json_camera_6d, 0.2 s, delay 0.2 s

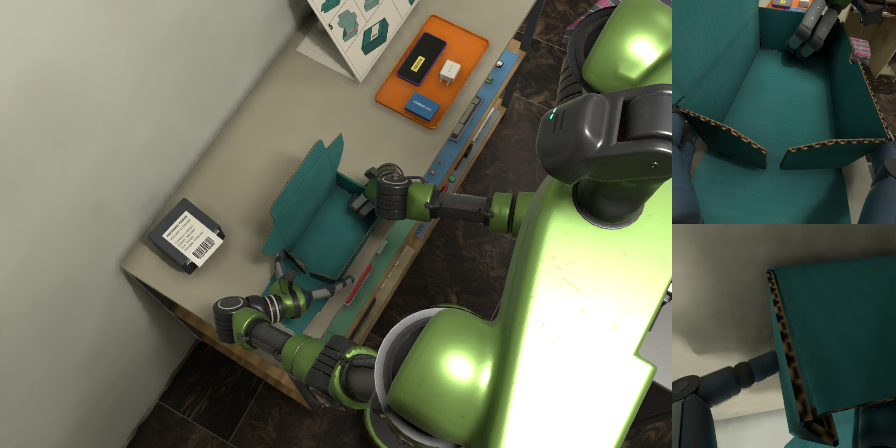R 55 -65 1643, -42 19 89, -49 78 -40, 6, tips 0 -10 124, 12 14 129, -12 13 129. L -45 84 1566, 45 -61 65, 88 42 -21, 126, tips 0 85 140, 12 -84 141, -12 -82 142. Base. Camera 2325, -5 -36 -93
{"right": {"position": [0.055, -0.065, 1.643], "rotation": [0.765, 0.600, 0.234, -0.489, 0.777, -0.397], "gripper": 0.006, "thumb": [0.000, -0.010, 0.124], "index": [0.012, 0.014, 0.129], "middle": [-0.012, 0.013, 0.129]}, "left": {"position": [-0.045, 0.084, 1.566], "rotation": [0.147, -0.666, -0.731, 0.883, 0.422, -0.207], "gripper": 0.126, "thumb": [0.000, 0.085, 0.140], "index": [0.012, -0.084, 0.141], "middle": [-0.012, -0.082, 0.142]}, "base": [0.000, 0.000, 0.000]}

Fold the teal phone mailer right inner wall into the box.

{"right": {"position": [0.056, -0.065, 1.642], "rotation": [0.765, 0.600, 0.234, -0.481, 0.774, -0.412], "gripper": 0.000, "thumb": [0.000, 0.000, 0.119], "index": [0.012, 0.004, 0.124], "middle": [-0.012, -0.001, 0.121]}, "left": {"position": [-0.045, 0.084, 1.566], "rotation": [0.148, -0.667, -0.730, 0.882, 0.423, -0.208], "gripper": 0.126, "thumb": [0.000, 0.084, 0.140], "index": [0.012, -0.081, 0.142], "middle": [-0.012, -0.081, 0.143]}, "base": [0.000, 0.000, 0.000]}
